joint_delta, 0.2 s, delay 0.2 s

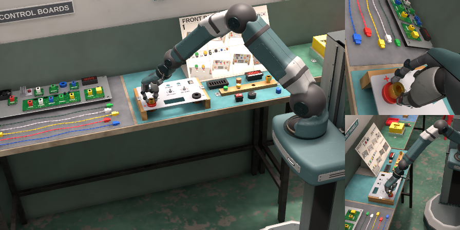R joints 50 40 94 9 1, 490 -480 78, 1 0 -100, 64 -77 0, 0, tips 3 38 124, 29 61 125, 6 45 70. Torso joints 587. Base. Camera 742 1171 1117, -16 -81 -56, -97 24 -6

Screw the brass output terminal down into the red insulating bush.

Rt514509497i492491496m500500499 B500500500
